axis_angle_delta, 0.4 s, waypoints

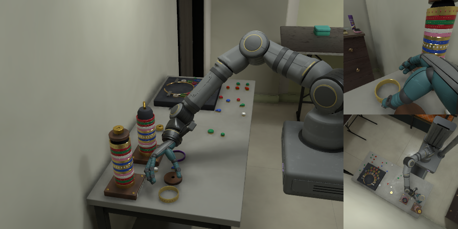R 506 182 48, -38 64 -67, 81 58 10, 68, tips 13 -1 105, 17 79 105, 3 80 105. Base. Camera 262 980 709, 23 -85 -48, -97 -24 -4

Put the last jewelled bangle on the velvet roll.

position: -1.3 2.4 -2.4; gripper: 6.8; thumb: 0.0 0.0 0.0; index: 0.0 0.0 0.0; middle: 0.0 0.0 0.0
base: 0.0 0.0 0.0
